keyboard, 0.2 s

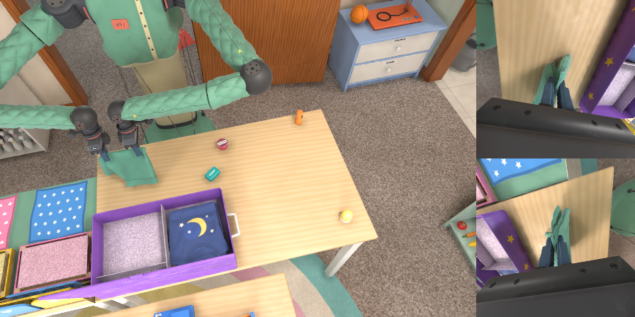R -593 1116 700, 4 98 -20, -19 20 96, 8. L -465 1116 721, 5 98 -20, 20 -21 -96, 8. Base. Camera 2048, -5 85 52, 100 5 0

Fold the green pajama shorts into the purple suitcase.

R> d3 r26 s15 k2 x2 L> d3 r25 s16 k2 x3
